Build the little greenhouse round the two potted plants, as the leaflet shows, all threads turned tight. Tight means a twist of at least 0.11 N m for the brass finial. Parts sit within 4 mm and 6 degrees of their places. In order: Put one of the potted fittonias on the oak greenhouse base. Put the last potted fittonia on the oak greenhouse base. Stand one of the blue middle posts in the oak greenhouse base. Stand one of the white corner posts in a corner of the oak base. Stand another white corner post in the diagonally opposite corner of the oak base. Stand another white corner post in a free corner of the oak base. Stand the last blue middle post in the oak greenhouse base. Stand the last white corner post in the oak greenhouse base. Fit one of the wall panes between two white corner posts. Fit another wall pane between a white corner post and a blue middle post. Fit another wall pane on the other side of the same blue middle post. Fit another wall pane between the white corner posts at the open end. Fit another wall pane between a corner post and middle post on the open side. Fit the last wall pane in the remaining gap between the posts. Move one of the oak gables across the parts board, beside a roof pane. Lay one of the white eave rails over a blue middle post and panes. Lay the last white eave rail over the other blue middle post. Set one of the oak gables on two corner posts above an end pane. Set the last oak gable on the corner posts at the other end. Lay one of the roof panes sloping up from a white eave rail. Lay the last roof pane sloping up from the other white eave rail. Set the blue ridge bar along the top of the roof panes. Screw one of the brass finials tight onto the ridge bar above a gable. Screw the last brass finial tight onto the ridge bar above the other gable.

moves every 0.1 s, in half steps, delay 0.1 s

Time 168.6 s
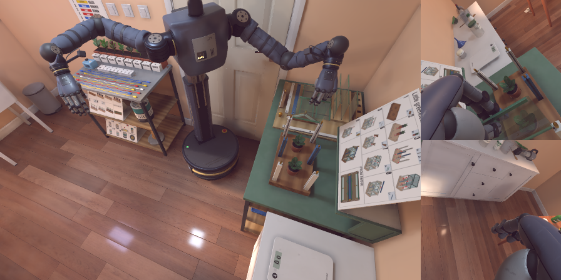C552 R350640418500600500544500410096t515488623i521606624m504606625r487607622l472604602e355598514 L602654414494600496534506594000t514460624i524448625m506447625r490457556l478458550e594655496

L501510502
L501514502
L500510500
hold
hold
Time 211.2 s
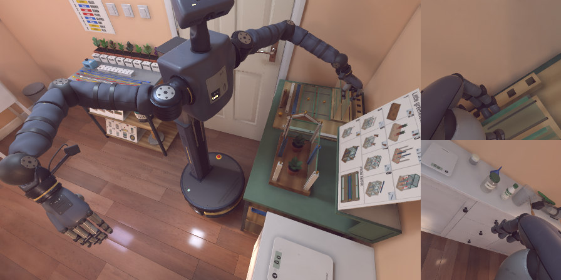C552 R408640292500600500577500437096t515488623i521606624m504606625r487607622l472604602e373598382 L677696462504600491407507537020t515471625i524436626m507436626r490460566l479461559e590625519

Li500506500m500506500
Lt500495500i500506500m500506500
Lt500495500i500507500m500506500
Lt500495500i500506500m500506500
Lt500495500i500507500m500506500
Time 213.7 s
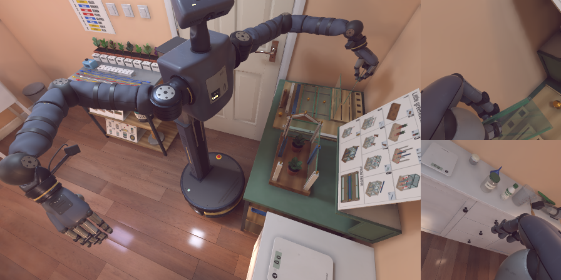C552 R408640292500600500577500437096t515488623i521606624m504606625r487607622l472604602e373598382 L666654450502600490422507562000t515461624i524448626m506447625r490457556l478459551e588618523

L433460423500530500500
L432464421500530500500
L431466422498530501500e519496479
L431468422498530501500e521492475
L431470422498530501500
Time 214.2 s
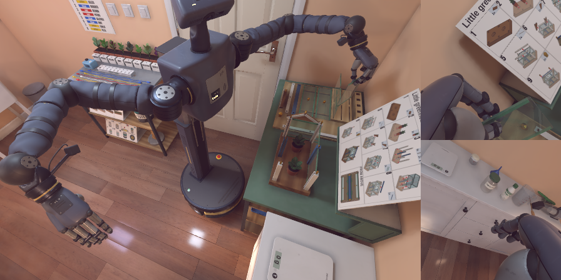C552 R408640292500600500577500437096t515488623i521606624m504606625r487607622l472604602e373598382 L648644430499600490442507581000t515461624i524448626m506447625r490457556l478459551e591618519

L429476421501532502500
L430480418501532502500
L430480418498532501500
L428484419498532501500
L428490419500532500500
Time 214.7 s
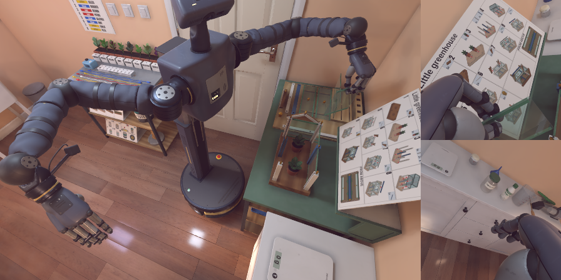C552 R408640291500600500577500437096t515488623i521606624m504606625r487607622l472604602e373598382 L628638408495599491468507594000t515461624i524448626m506447625r490457556l478459551e598618508

L427494418500530500500
L427498418498530501500e525496433
L428500419498530501500
L428504419498530501500
L428510419500528500500
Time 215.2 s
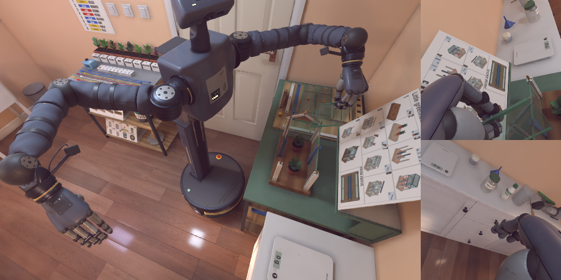C552 R408640291500600500577500437096t515488623i521606624m504606625r487607622l472604602e373598382 L609637386493599493496507600000t515461624i524448626m506447625r490457556l478459551e605618490

L428512419500526500500
L428514419500526500500
L428514419498524501500e502504415
L428516419498522501500e498500416
L429520421500522500500
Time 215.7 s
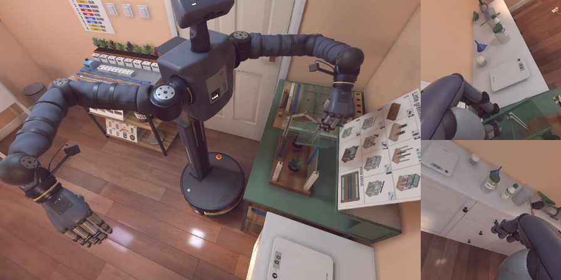C552 R408640291500600500577500437096t515488623i521606624m504606625r487607622l472604602e373598382 L589641364491599495520507598000t515461624i524448626m506447625r490457556l478459551e608620467

L436534429500520500500
L446544441498516501500
L469550466498510501500
L490542490
L500524503
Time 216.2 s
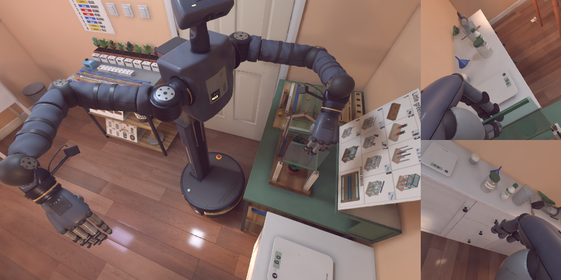C552 R408640291500600500577500437096t515488623i521606624m504606625r487607622l472604602e373598382 L576652349490599497534506594000t515461624i524448626m506447625r490457556l478459551e605624449

Lt503482493i497511496m499509495
L500500500
hold
hold
hold
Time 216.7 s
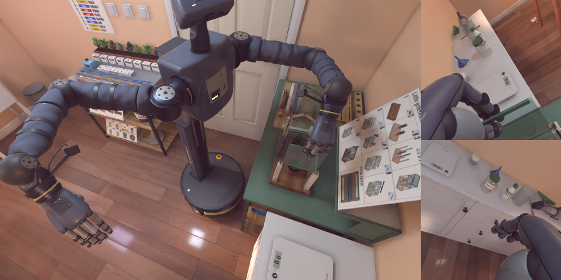C552 R408640291500600500577500437096t515488623i521606624m504606625r487607622l472604602e373598382 L576653350490599496534507594000t515461624i524449626m506448625r490457556l478459551e605626449

L500500500500498500500
L500502497500496500500
hold
hold
hold
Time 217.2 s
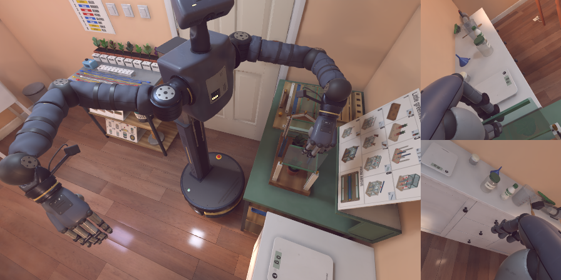C552 R408640291500600500577500437096t515488623i521606624m504606625r487607622l472604602e373599382 L576654349490599496532507595000t515461624i524449626m506448625r490457556l478459551e605626449

hold
hold
L501500502
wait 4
L500502500
L500510500
